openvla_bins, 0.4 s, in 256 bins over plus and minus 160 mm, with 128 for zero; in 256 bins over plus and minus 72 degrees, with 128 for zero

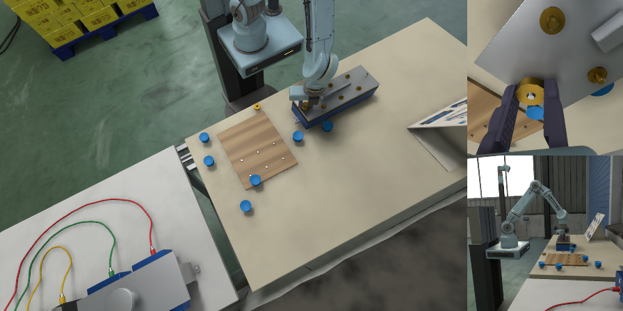R 279 -186 846, 15 38 91, 99 1 -17, 27. Base. Camera 837, -15 -37 -92

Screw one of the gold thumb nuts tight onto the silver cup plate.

126 132 126 136 147 173 75 128 128 128
